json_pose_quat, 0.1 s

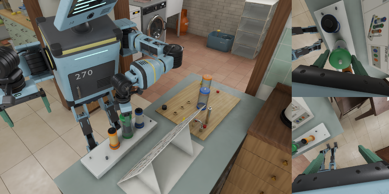R 391 -331 1183, 0 0 -100, 0 -100 0, 110. L 402 21 973, 0 0 -100, 96 -28 -1, 68. Base. Camera 1023 -263 1650, -65 42 -63, 56 83 -2
{"right": {"position": [0.391, -0.331, 1.183], "rotation": [0.000, -1.000, -0.001, -0.001], "gripper": 0.110}, "left": {"position": [0.402, 0.021, 0.973], "rotation": [0.002, -0.801, -0.599, 0.001], "gripper": 0.068}, "base": [0.000, 0.000, 0.000]}

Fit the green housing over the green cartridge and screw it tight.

{"left": {"gripper": 0.050}}
